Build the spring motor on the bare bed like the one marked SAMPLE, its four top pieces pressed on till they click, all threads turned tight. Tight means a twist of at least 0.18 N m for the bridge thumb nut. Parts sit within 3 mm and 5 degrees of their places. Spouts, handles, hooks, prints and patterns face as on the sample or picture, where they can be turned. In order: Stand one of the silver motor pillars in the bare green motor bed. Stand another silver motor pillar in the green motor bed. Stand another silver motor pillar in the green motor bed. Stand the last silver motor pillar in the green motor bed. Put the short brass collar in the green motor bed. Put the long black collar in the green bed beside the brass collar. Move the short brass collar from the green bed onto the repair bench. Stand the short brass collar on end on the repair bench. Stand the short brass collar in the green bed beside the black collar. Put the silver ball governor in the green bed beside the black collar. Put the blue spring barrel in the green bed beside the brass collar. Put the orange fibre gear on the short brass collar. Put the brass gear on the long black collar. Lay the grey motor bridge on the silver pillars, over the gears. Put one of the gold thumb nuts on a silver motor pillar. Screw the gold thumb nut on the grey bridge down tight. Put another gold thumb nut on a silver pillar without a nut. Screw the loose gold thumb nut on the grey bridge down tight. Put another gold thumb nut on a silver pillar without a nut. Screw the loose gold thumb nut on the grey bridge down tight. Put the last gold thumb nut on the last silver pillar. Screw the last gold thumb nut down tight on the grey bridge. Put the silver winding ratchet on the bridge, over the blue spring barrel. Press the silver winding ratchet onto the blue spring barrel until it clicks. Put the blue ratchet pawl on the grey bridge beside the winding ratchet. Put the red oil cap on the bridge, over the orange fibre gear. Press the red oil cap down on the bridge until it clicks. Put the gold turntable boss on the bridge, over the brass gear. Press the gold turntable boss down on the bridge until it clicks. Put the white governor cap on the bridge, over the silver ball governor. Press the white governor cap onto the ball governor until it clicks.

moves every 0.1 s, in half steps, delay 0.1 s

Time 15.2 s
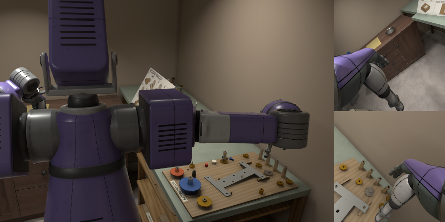C523 R617640490500600500579500561096t515488623i524605624m506606625r490540566e580572404 L382617495500600500527500404096t515512623i521394624m504394625r487393622e347605419

R540528508501514497500t500508501i500488501m500491500
R562546513502522496500t500512501i500486501m500488500
R574556518502526496500t500511501i500488500m500488500
R565548514502524496500t500511500i500489500m500488500
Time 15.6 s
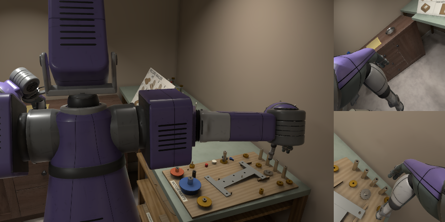C523 R624645492501600501584499554085t515495624i524594626m506598625r490540566e580573410 L382617495500600500527500404096t515512623i521394624m504394625r487393622e347605419

R547534511502518496500t500511500i500489500m500488500
R524516504t500511500i500489500m500488500
R508506502501502497500t500511500i500488500m500488500
Rt500510500i500488500m500488500
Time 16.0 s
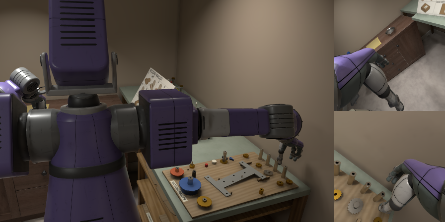C523 R634653494503600502590496543057t515509625i524580626m506583625r490540566e579576421 L382617495500600500527500404096t515512623i521394624m504394625r487393622e347605419

Rt500510500i500494500m500488500
Rt500510500i500494500m500495500
Rt500509500m500495500
Rt500502499i500495499m500497499
